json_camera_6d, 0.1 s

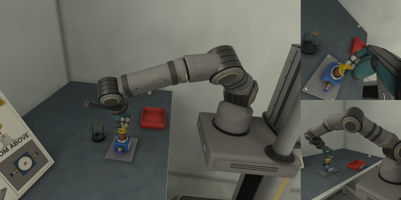R -103 95 705, -6 89 46, 29 -42 86, 11, tips 13 27 104, 18 51 105, 3 50 105. Base. Camera 1371, 5 -89 -46
{"arm": {"position": [-0.103, 0.095, 0.705], "rotation": [-0.956, -0.182, 0.228, 0.286, -0.423, 0.860], "gripper": 0.011, "thumb": [0.013, 0.027, 0.104], "index": [0.018, 0.051, 0.105], "middle": [0.003, 0.050, 0.105]}, "base": [0.000, 0.000, 0.000]}

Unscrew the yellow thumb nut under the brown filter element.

{"arm": {"position": [-0.103, 0.096, 0.706], "rotation": [-0.951, 0.097, -0.295, -0.306, -0.452, 0.838], "gripper": 0.000, "thumb": [0.015, 0.050, 0.095], "index": [0.017, 0.036, 0.099], "middle": [0.004, 0.044, 0.102]}, "base": [0.000, 0.000, 0.000]}
